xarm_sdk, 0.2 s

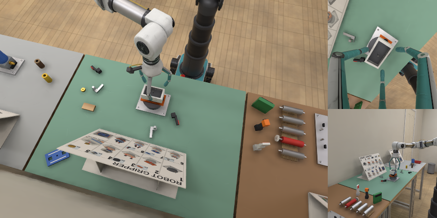R 531 -135 128, 0 1 -100, -100 -8 0, 94, tips 0 -54 200, 46 27 200, -46 27 199. Base. Camera 924 12 875, -38 -9 -92, -29 96 2
arm.set_servo_cartesian([531.3, -135.2, 127.9, -179.9, 0.7, -85.4])
arm.set_gripper_position(455)
arm.move_thumb(0.0, -53.5, 199.5)
arm.move_index(45.9, 26.5, 199.8)
arm.move_middle(-45.8, 26.9, 199.5)
base.move(0.0, 0.0, 0.0)

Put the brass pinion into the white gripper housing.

arm.set_servo_cartesian([532.2, -144.2, 138.7, -179.9, 0.8, -86.4])
arm.set_gripper_position(371)
arm.move_thumb(0.0, -42.5, 199.5)
arm.move_index(36.9, 21.5, 199.8)
arm.move_middle(-35.8, 20.9, 199.5)
base.move(0.0, -0.1, 0.0)
